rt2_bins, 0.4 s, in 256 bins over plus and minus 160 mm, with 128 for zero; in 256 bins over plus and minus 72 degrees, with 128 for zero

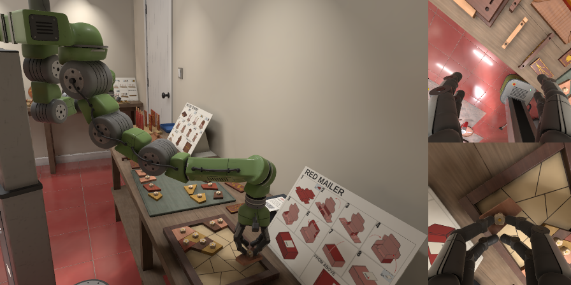R 344 -668 68, -1 2 -100, -68 74 2, 16, tips 18 -15 147, 18 17 146, -18 8 144, -18 -10 144. L 459 461 210, 0 0 -100, 34 -94 0, 126, tips 18 74 147, 18 -74 147, -18 -74 147, -18 74 147. Base. Camera -284 -1114 640, 68 67 -30, 71 -70 4

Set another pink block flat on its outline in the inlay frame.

0 126 114 124 128 128 123 252 128 128 128 128 128 128 128 128 128 128 128 128 128 128 128 128 128 128 0 128 128 128 128 128 128 128 128 128 128 128 128 128 128 128
